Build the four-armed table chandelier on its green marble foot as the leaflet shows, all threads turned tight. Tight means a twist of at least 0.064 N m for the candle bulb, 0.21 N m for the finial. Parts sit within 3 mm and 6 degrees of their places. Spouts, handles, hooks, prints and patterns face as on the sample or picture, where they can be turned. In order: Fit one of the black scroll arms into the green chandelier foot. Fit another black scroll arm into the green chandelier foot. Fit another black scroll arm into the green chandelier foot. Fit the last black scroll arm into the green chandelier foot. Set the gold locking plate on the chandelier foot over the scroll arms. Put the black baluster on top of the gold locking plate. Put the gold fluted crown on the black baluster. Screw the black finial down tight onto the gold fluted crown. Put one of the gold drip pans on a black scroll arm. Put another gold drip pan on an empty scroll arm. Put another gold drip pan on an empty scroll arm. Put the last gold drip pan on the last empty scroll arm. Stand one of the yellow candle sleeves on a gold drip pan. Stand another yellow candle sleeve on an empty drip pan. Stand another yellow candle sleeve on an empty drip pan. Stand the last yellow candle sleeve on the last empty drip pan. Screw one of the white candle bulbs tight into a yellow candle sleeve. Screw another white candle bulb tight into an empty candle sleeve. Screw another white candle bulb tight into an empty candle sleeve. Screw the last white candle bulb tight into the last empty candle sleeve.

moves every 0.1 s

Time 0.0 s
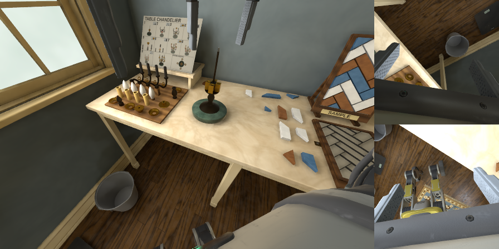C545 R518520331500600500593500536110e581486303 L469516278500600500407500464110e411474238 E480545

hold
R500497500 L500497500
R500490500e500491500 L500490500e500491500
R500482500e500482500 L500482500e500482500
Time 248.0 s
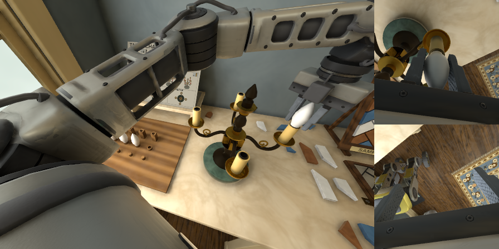C544 R612521214500600500581500442110e598499152 L576560312501600500542500409033e504513318 E536544

L498500501501548500500
L498500501501548501500
L499500501500545501504
L500500501500528500500
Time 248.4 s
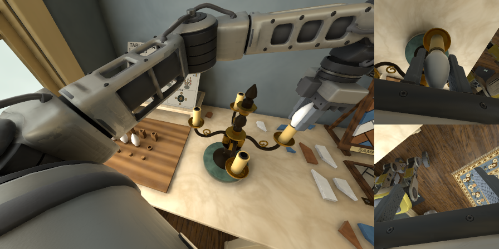C544 R612521214500600500581500442110e598499152 L576560312500600500478500402034e505514318 E536544

L500500501500511499500
hold
hold
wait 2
L500500501500500500518
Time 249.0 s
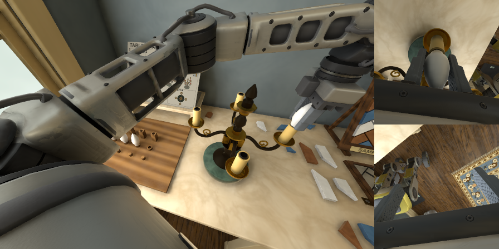C544 R612521214500600500581500442110e598499152 L576560312501600501473501404033e504515319 E536544

hold
hold
hold
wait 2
L500495500
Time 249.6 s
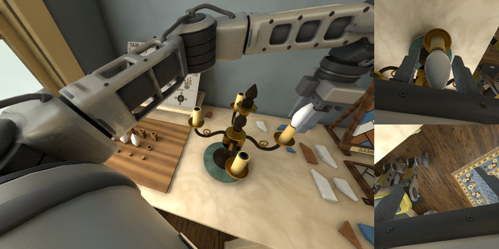C544 R612521214500600500581500442110e598499152 L576560312501600501473501404051e504515319 E536544

L500489500
L500486500
L500485500
L500485500
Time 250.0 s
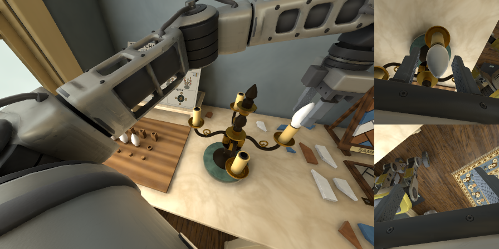C544 R612521214500600500581500442110e598499152 L576553312501600500473501404051e505512317 E536544

L500485500
L500485500
L500485500
L499484500
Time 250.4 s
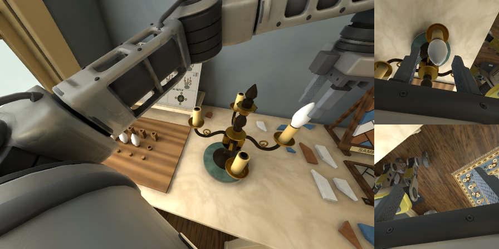C544 R612521214500600500581500442110e598499152 L576547312501600500473501404051e505509316 E536544

L498483500
L492479502500499500500
L483476505500497500500e486483504
L469477508500491500500e471479512
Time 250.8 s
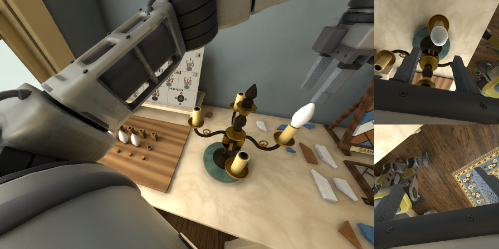C544 R612521214500600500581500442110e598499152 L570537314501600501477501403051e502503316 E536544

L457481511500486500500e459480518
L451487513500483501500e452481518
L449494513499480501500e450486517
L449500512499478500500e449494516
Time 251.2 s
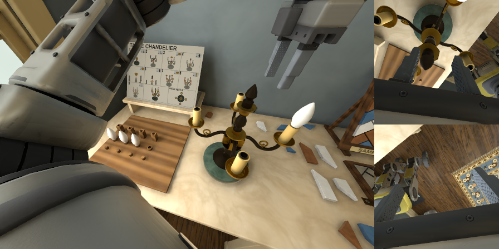C544 R612521214500600500581500442110e598499152 L549532319501600501505501400051e482495323 E536544

L449505512500478500500
L449510511500477501500
L450515510500475501500
L453521509499474501500
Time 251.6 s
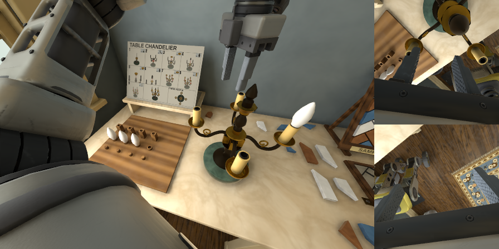C544 R612521214500600500581500442110e598499152 L526537323500600501541501409051e459497328 E536544

L454525509499474500500
L455527509500473500500
L457528508500473501500
L458530508500473501500e457518494
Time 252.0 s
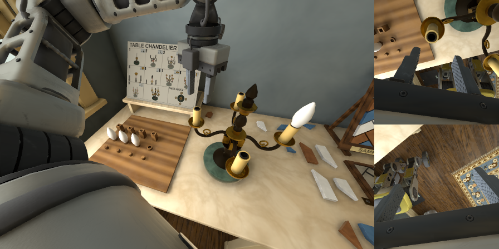C544 R612521214500600500581500442110e598499152 L507550326500600500574500433051e438505328 E536544

L458531508500473500500e457521491
L458530508500473500500e458523488
L458530509499473501500
L458529509499473501500
